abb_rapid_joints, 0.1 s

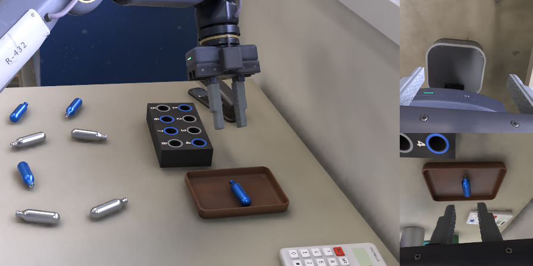R joints 35 46 -27 44 -24 95 -60, 316 -680 108, -58 -10 -81, 17 -99 0, 29. L joints -47 31 -1 86 -14 78 51, 372 -61 212, 0 0 -100, 0 -100 0, 110. Torso joints 436. Camera -558 -408 609, 84 -21 -50, -19 -98 10
T_ROB_R: MoveAbsJ [35.3,46.2,-27.2,43.5,-24.2,95.0,-60.3], vmax, fine, tool0;
T_ROB_R: g_MoveTo 28.5;
T_ROB_L: MoveAbsJ [-47.1,31.4,-0.5,86.1,-13.7,77.6,51.3], vmax, fine, tool0;
T_ROB_L: g_MoveTo 110.0;
Set_torso [436.5];

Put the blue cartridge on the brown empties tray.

T_ROB_R: MoveAbsJ [34.7,46.8,-27.3,36.8,-24.4,101.3,-62.3], vmax, fine, tool0;
